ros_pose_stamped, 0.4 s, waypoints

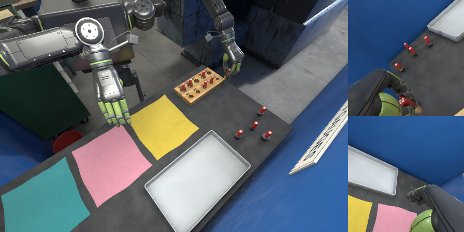R 424 45 273, 0 0 -100, 100 0 0, 96, tips 15 -12 123, 21 106 124, 4 106 125, -13 107 122, -28 104 102. L 272 560 141, 3 1 -100, -96 -27 -3, 7, tips 16 -36 124, 24 -55 125, 6 -60 125, -10 -43 56, -22 -41 51. Base. Camera 790 97 705, -53 18 -83, 34 94 -1
right_pose: {position: {x: 0.4237, y: 0.0453, z: 0.2733}, orientation: {x: -0.707, y: -0.707, z: 0.001, w: 0.000}}
right_gripper: {position: 0.0960}
right_thumb: {thumb_x: 0.0149, thumb_y: -0.0120, thumb_z: 0.1231}
right_index: {index_x: 0.0211, index_y: 0.1056, index_z: 0.1242}
right_middle: {middle_x: 0.0039, middle_y: 0.1063, middle_z: 0.1253}
right_ring: {ring_x: -0.0125, ring_y: 0.1067, ring_z: 0.1216}
right_little: {little_x: -0.0281, little_y: 0.1044, little_z: 0.1022}
left_pose: {position: {x: 0.2719, y: 0.5600, z: 0.1405}, orientation: {x: -0.796, y: 0.606, z: -0.008, w: 0.010}}
left_gripper: {position: 0.0068}
left_thumb: {thumb_x: 0.0157, thumb_y: -0.0357, thumb_z: 0.1243}
left_index: {index_x: 0.0240, index_y: -0.0554, index_z: 0.1247}
left_middle: {middle_x: 0.0061, middle_y: -0.0597, middle_z: 0.1255}
left_ring: {ring_x: -0.0098, ring_y: -0.0435, ring_z: 0.0556}
left_little: {little_x: -0.0218, little_y: -0.0414, little_z: 0.0507}
base: {forward: 0.0000, left: 0.0000, turn_left: 0.000}

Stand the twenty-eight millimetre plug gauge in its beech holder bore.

right_pose: {position: {x: 0.4232, y: 0.0450, z: 0.2735}, orientation: {x: -0.707, y: -0.707, z: 0.002, w: 0.000}}
left_pose: {position: {x: 0.1524, y: 0.5449, z: 0.1341}, orientation: {x: -0.772, y: 0.635, z: -0.012, w: 0.016}}
left_gripper: {position: 0.0000}
left_thumb: {thumb_x: 0.0169, thumb_y: -0.0549, thumb_z: 0.1170}
left_index: {index_x: 0.0220, index_y: -0.0473, index_z: 0.1216}
left_middle: {middle_x: 0.0056, middle_y: -0.0482, middle_z: 0.1201}
left_ring: {ring_x: -0.0099, ring_y: -0.0437, ring_z: 0.0554}
left_little: {little_x: -0.0215, little_y: -0.0415, little_z: 0.0507}
base: {forward: 0.0000, left: 0.0001, turn_left: 0.000}
